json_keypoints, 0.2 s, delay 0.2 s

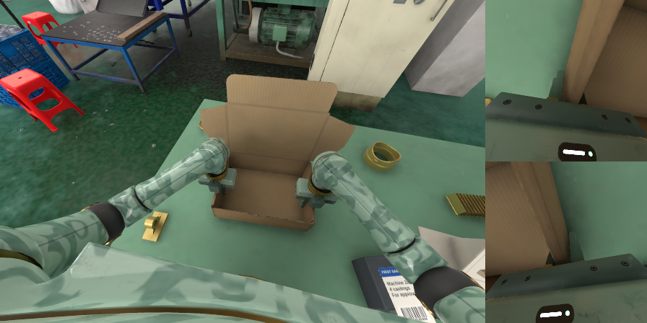R 400 -146 28, 0 0 -100, 3 -100 0, 13. L 394 147 24, 1 0 -100, 4 -100 0, 13. Base. Head 11 54. Camera 122 14 608, 57 12 -81, 20 -98 0
{"right": {"points": [399.9, -146.1, 148.3, 399.3, -129.0, 28.4, 400.3, -162.4, 28.2]}, "left": {"points": [392.4, 147.2, 144.1, 394.3, 130.6, 24.1, 392.9, 163.7, 24.1]}, "base": [0.0, 0.0, 0.000], "head": [0.199, 0.951]}

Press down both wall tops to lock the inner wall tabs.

{"right": {"points": [399.5, -148.8, 126.6, 398.6, -131.6, 6.8, 399.5, -164.1, 6.5]}, "left": {"points": [391.9, 150.8, 126.1, 393.9, 133.6, 6.3, 392.7, 166.2, 6.0]}}
